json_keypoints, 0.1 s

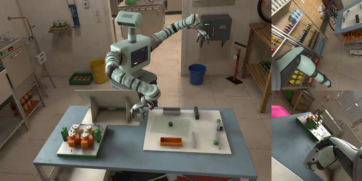R 487 -416 149, -1 0 -100, -81 -58 0, 48, tips 12 7 105, 20 67 106, 6 68 105. L 361 473 328, 0 0 -100, -100 0 0, 81, tips 13 10 103, 18 -89 104, 3 -89 105. Base. Camera 1296 -1109 1003, -65 55 -53, 69 72 -9
{"right": {"points": [487.8, -415.7, 269.2, 514.8, -396.0, 149.0, 459.4, -435.5, 149.3], "thumb": [12.4, 7.0, 104.7], "index": [19.6, 67.4, 105.5], "middle": [5.7, 67.8, 105.3]}, "left": {"points": [360.5, 473.3, 448.4, 310.4, 472.9, 328.3, 411.0, 472.9, 328.5], "thumb": [12.7, 10.3, 103.3], "index": [17.8, -89.0, 104.3], "middle": [3.4, -89.5, 105.3]}, "base": [0.0, 0.0, 0.000]}

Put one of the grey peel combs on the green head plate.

{"right": {"points": [486.2, -416.8, 269.5, 507.4, -401.2, 149.4, 463.9, -432.2, 149.6], "thumb": [13.7, 36.0, 98.7], "index": [18.7, 51.4, 103.2], "middle": [5.9, 54.9, 101.4]}, "left": {"points": [358.7, 472.1, 449.6, 308.8, 471.7, 329.4, 409.4, 471.7, 329.7], "thumb": [12.7, 10.2, 103.3]}, "base": [-46.6, -36.3, -0.001]}
